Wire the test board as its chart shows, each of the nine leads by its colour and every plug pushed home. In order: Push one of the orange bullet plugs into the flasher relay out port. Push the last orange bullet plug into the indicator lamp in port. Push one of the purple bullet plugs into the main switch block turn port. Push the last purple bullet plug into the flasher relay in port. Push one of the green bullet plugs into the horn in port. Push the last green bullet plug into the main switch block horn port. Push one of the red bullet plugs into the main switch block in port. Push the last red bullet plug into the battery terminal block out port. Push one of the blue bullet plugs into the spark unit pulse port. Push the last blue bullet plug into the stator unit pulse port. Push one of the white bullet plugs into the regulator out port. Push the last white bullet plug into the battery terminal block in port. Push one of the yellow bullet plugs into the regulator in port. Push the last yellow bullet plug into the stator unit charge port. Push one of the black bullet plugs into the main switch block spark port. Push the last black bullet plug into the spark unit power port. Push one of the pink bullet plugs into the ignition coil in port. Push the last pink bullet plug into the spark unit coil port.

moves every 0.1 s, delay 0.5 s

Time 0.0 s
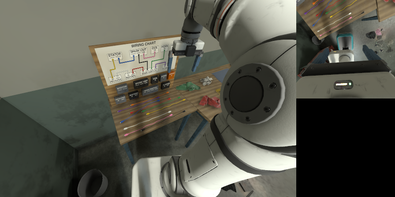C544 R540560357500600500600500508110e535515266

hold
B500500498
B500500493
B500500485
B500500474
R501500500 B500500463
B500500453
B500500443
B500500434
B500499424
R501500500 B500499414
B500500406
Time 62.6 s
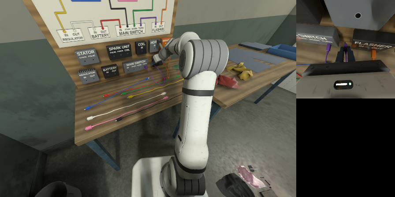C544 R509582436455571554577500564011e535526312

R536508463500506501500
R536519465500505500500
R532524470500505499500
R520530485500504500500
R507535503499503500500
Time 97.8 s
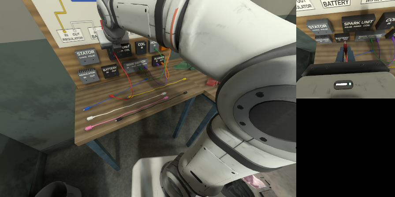C544 R458546378466569564588500547011e534515266

R516547522497500498500
R514545523497500498500
R507537526
R500525527499500499500
R494514524499500499500
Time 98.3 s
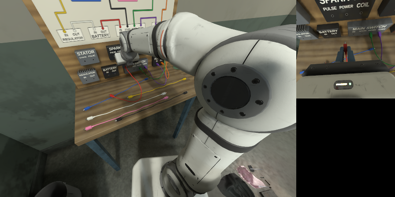C544 R466572389468574559589500546011e530515273

R493507520
R495502511
R498500504
hold
hold
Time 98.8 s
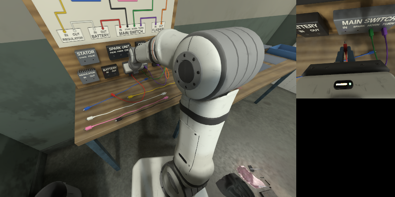C544 R470590402470577556588500547011e525518287

hold
hold
hold
hold
hold
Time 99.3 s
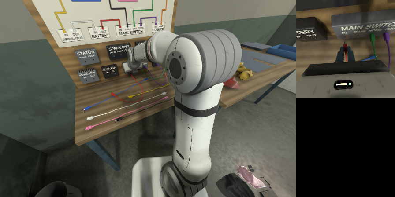C544 R468591406471577556588500547011e523519292

hold
hold
hold
hold
hold
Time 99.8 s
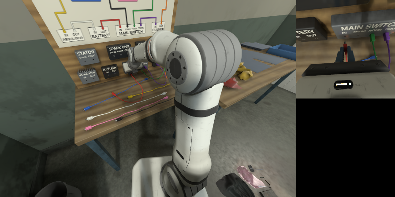C544 R468591406471577556588500547011e523519292

hold
hold
hold
hold
R498499505
